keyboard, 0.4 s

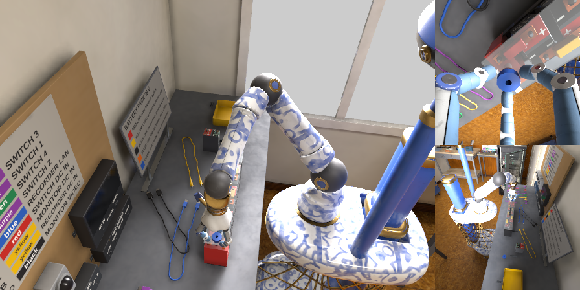R 14 923 583, 0 100 1, 98 -1 19, 37, tips 0 -26 146, 23 13 147, -23 13 147. Base. Camera 1075, 1 67 74, 100 -2 0

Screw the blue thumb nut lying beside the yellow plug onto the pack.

> d1 r1 x3 thumb 0 2 0 index -3 -2 0 middle 2 -1 0
